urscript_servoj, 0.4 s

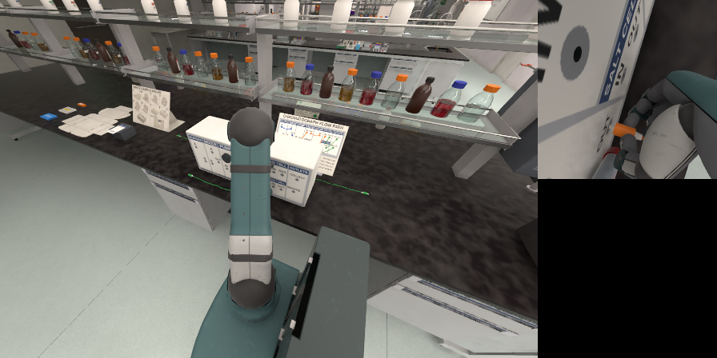R joints 67 31 125 -1 139, 273 -466 885, 66 -53 -54, -60 7 -80, 0, tips 14 38 105, 19 59 108, 6 46 63. Torso joints 642. Base. Head -66 46. Camera -27 100 1595, 29 -64 -72, -91 -41 0
servoj([1.1634, 0.5494, 2.1849, -0.0187, 2.4310])
rq_move(255)
set_thumb([0.014, 0.038, 0.105])
set_index([0.019, 0.059, 0.108])
set_middle([0.006, 0.046, 0.063])
set_torso([0.642])
set_base([0.000, 0.000, 0.0000])
set_head([-1.1492, 0.7981])

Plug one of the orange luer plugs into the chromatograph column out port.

servoj([1.1709, 0.5627, 2.1644, -0.0378, 2.4246])
set_thumb([0.019, 0.054, 0.095])
set_index([0.021, 0.043, 0.098])
set_base([0.000, 0.000, -0.0001])
set_head([-1.1465, 0.7980])
